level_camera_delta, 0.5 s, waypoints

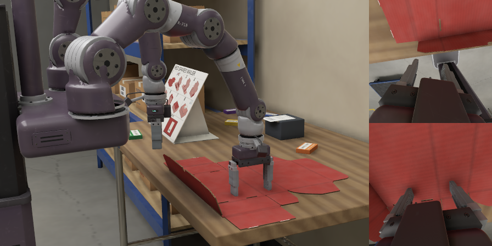R 171 479 1244, 0 100 0, 93 0 36, 94. L -96 383 1407, 0 100 -1, 3 -1 -100, 61. Base. Camera 494, -1 23 97, 100 3 0

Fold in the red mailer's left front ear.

R498515499500499500500 L476560533500461500500 B500500500
